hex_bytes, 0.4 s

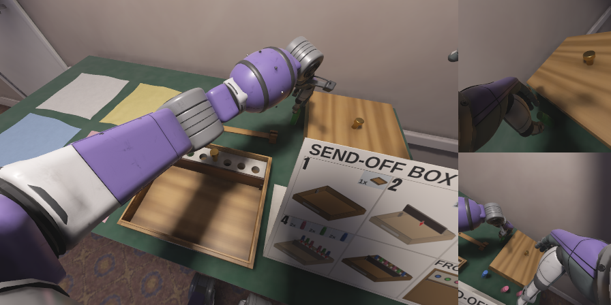R 306 121 195, 0 100 0, 31 0 95, 96, tips 15 -12 123, 21 106 124, 4 106 125, -13 107 122. L 237 401 473, -1 100 0, -61 0 -79, 33, tips 15 -23 124, 24 -70 125, 6 -70 125, -10 -40 66. Base. Head 18 55. Camera 1264, 0 82 57, 100 0 0

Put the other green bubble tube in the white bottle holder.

8008008008008008000008008008008008008008008008008008008008038008B6800800800A87800800800800800800800800800800800800800800800800800
